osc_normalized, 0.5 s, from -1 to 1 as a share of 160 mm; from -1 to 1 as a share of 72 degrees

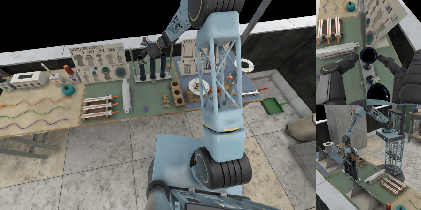R 750 429 998, -1 72 -69, 100 1 0, 53, tips 0 -39 176, 30 124 158, 0 37 178, -30 123 158. Camera 5 212 1687, 47 6 -88, 12 -99 0

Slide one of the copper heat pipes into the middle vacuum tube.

[-0.205, -0.215, 0.322, -0.120, -0.084, 0.108, 0.59, 0.000, 0.070, -0.006, 0.000, -0.004, 0.000, 0.000, -0.085, -0.013, 0.000, -0.009, 0.009]
